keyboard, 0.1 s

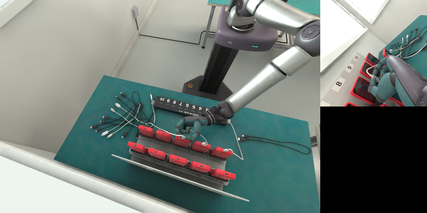R 56 588 149, -48 1 -88, -88 2 48, 1, tips 18 35 105, 18 56 109, 7 45 63, -10 43 56, -22 42 51. Base. Camera 754, -5 89 45, 100 6 0

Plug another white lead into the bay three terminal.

> x1
